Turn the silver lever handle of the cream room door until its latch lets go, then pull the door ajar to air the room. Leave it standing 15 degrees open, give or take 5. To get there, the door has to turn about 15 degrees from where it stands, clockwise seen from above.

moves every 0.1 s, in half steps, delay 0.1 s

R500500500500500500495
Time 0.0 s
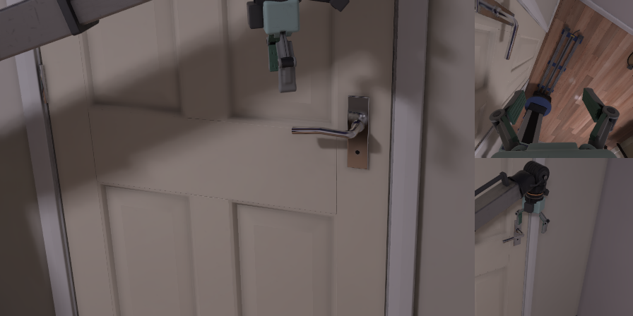C523 R514593549502600502510502401096e490544553

R500500500500484500500
R500500500500456498490
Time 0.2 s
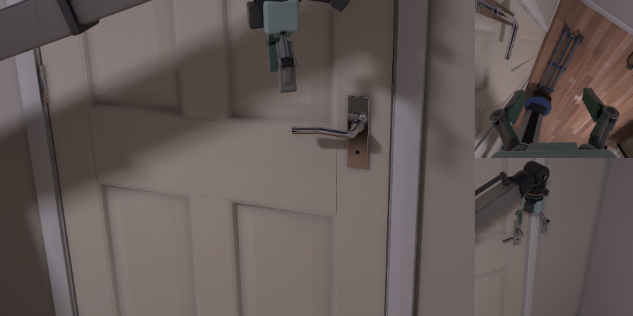C523 R514593549502600502510502401096e490544553

R500500500498424498500
R500500500498396498494
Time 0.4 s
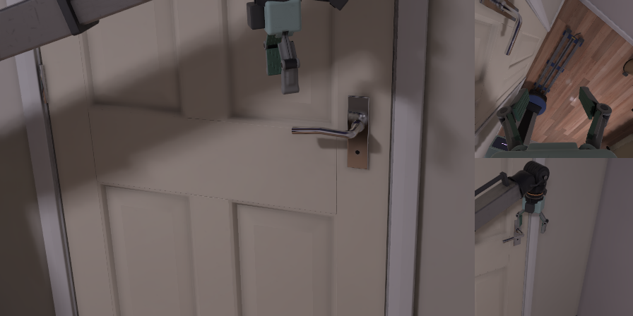C523 R514593549502600502525502403086e490544553

R500500500497378497500
R500500500497368497495
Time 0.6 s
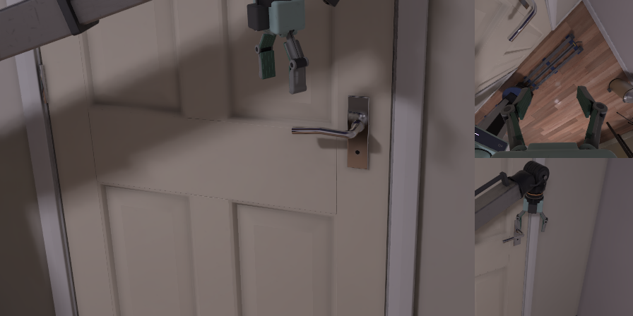C523 R514593549502600502546501411080e490544553

R500500500497364497500
R500500500497364497495
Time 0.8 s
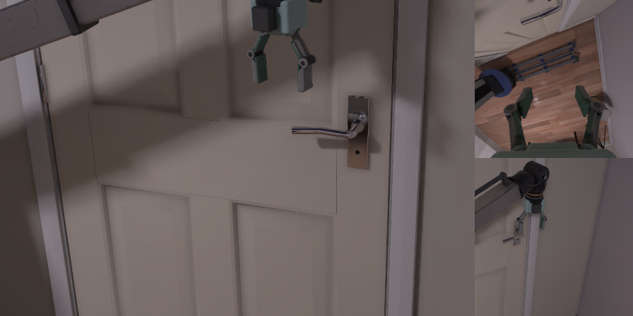C523 R514593549502600502583499444075e490544553

R500500500497368497500
R500500500498378498497
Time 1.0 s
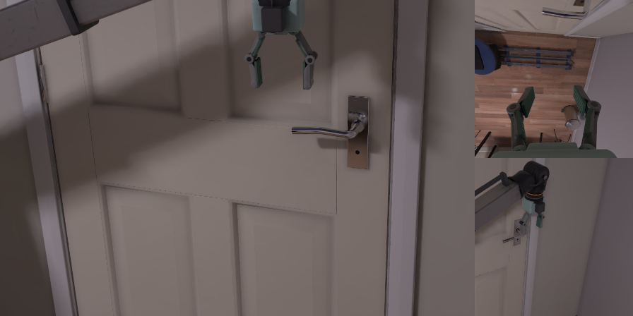C523 R514593549502600502598498481070e490544553

R501502504499402496500
R500506510501436494496
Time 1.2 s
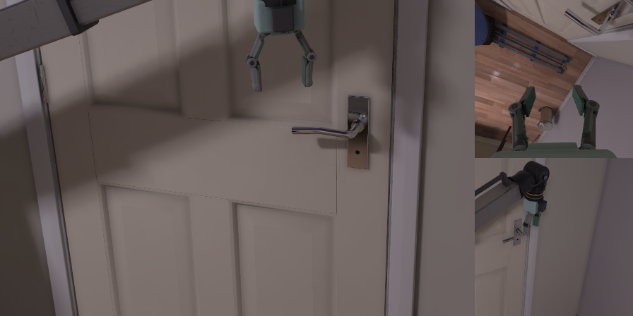C523 R514593549502600502598497517067e490544553

R501516522504458489500
R500524535505466485496
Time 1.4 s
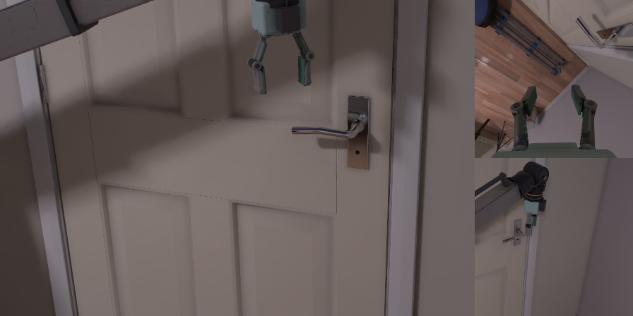C523 R514594550504600504594495535063e489545553

R502534547506464482500
R504538554506462480497
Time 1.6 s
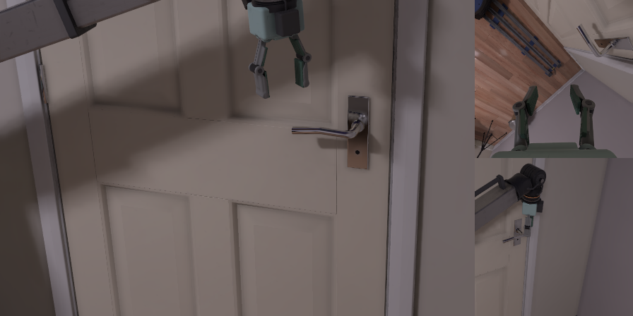C523 R514596553508600506589490544059e487546555

R505542558505462478500
R506542562503462479500
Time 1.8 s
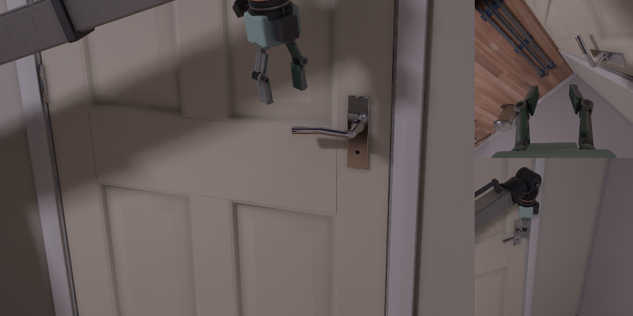C523 R515600558513599509582484554055e485550557

R506540562503462479500
R510540561503464477500
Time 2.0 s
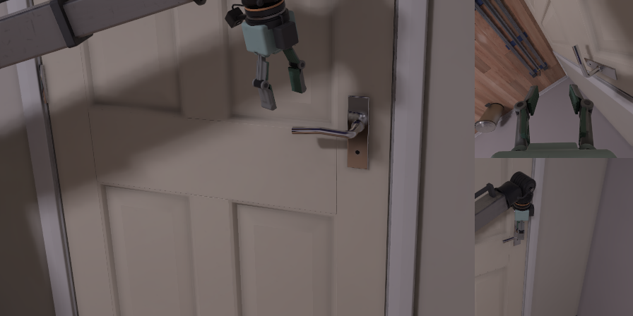C523 R515602562517598511577480561055e482554561

R512538561501464477500
R514538562501464475500
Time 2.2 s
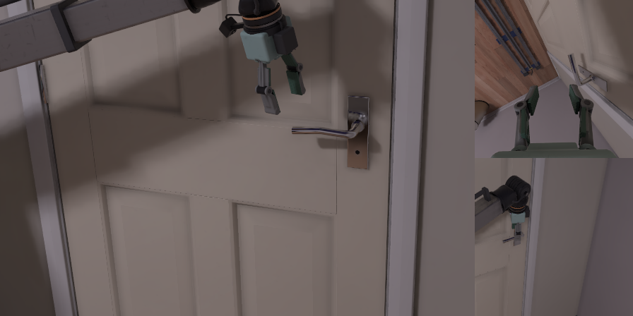C523 R516607569524596515565473571055e480558564

R515532558499464476500
R516528552499466476500
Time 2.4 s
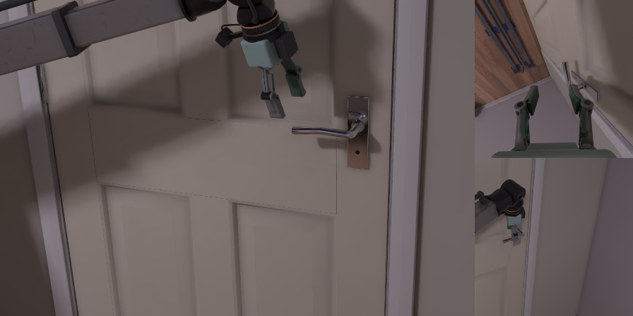C523 R517609573527595517558470576055e478562568

R516520542498470480500
R513514530498478484500
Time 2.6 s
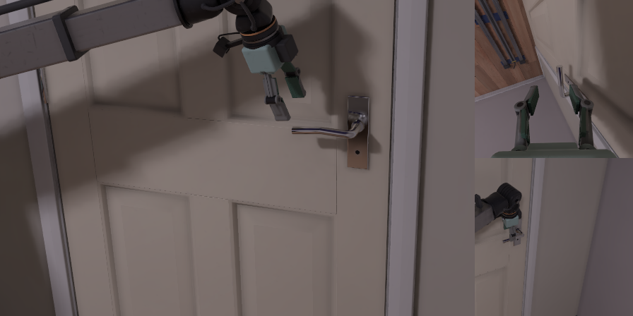C523 R519612578533592520544466583055e476565571

R508506517500486490500
R504502507
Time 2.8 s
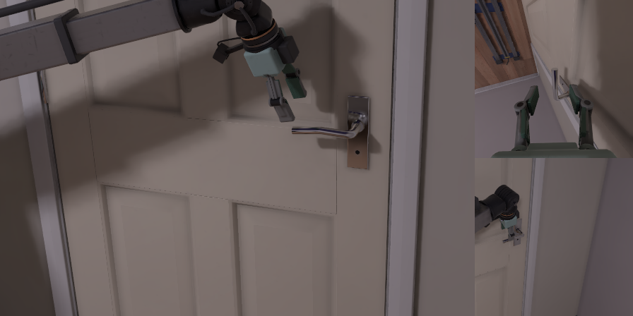C523 R520614581536591522537465586055e475567572

hold
hold
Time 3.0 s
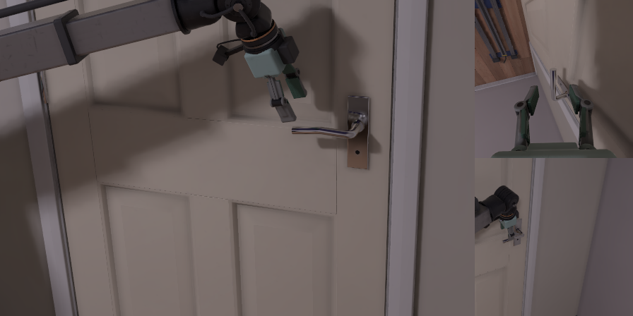C523 R520614581537590522535464586055e475568573

hold
R505516503500500500488
R512532506
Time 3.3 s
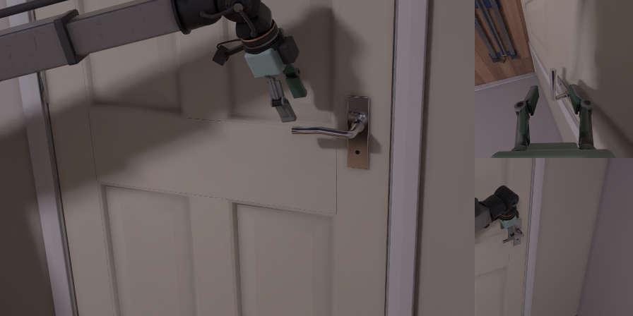C523 R520614582537590523535464586055e475568573

R521550510
R525560513
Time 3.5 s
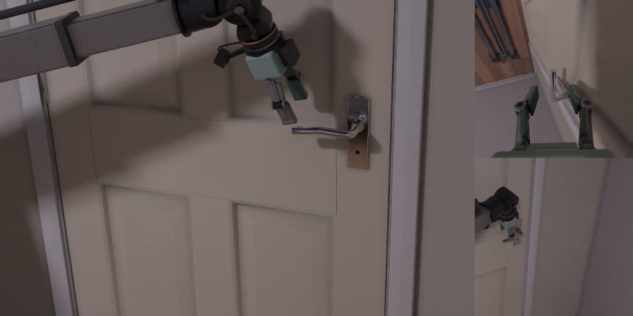C523 R521616582537590523535464586053e476570573

R526562515
R523558513
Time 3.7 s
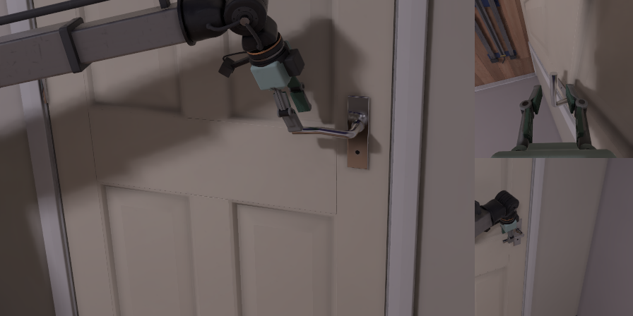C523 R522619583537590523535464586043e478574574

R519546510
R514532507
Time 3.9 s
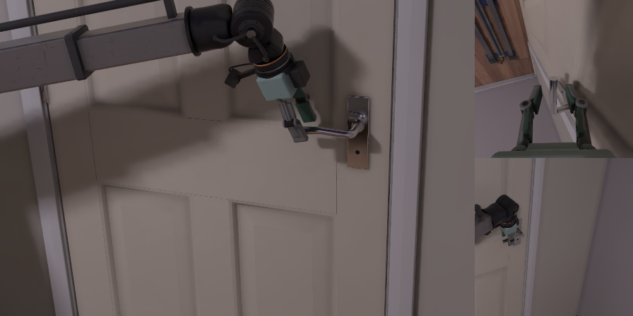C523 R525626584537590523535464586043e480579575

hold
hold
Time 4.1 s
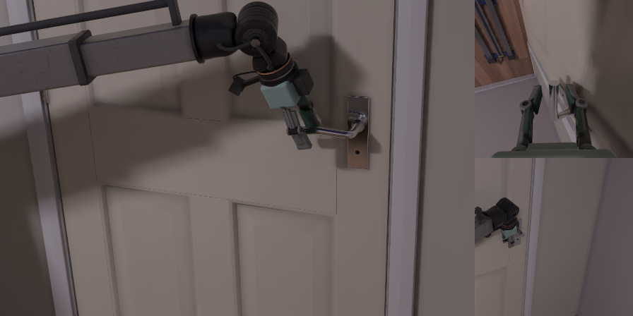C523 R527629585537590523535464586043e481582575

hold
R500500500500500500460
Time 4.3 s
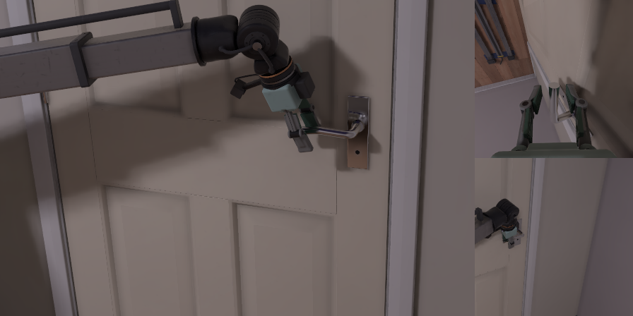C523 R527630585537590523535464586043e481583576

R500500500500500500460
R500500500500500500460
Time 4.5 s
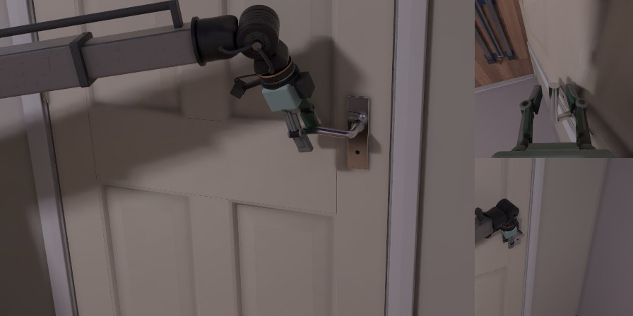C523 R527630585537590522535464586041e481583576

R500500500500500500476
hold
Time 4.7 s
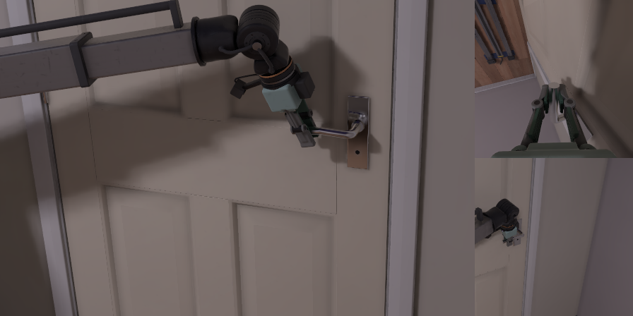C523 R527630585537590522535464586015e481583576

hold
hold
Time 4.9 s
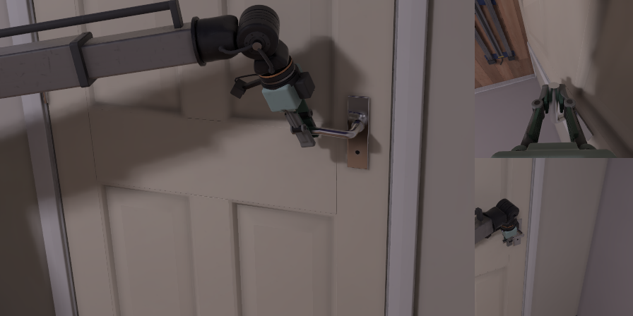C523 R527630585537590522536464586014e481583576

hold
R500506500496498491500
R502514500492498481500
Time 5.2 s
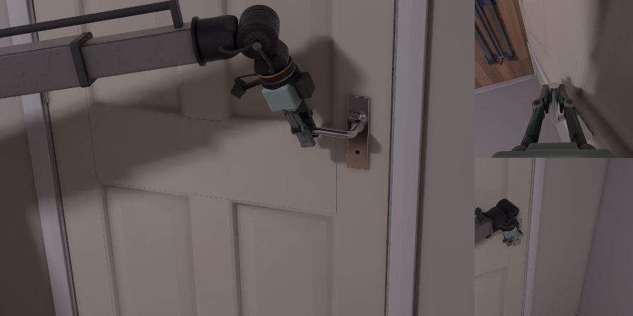C523 R527630585537590522536464586014e481583576

R504522499487498470500
R506528499483498463500
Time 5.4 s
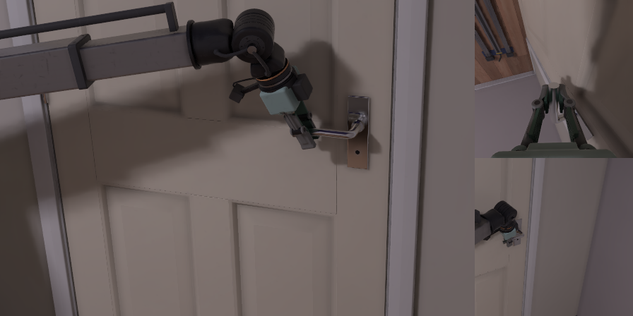C523 R527632585543588520534464587014e479584576

R508530498480498457500
R511530495480498455500
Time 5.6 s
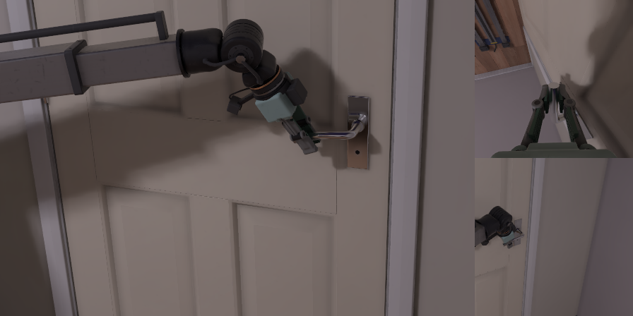C523 R528633585550585517531464588014e475588578

R513530495480496457500
R515528494480496457500
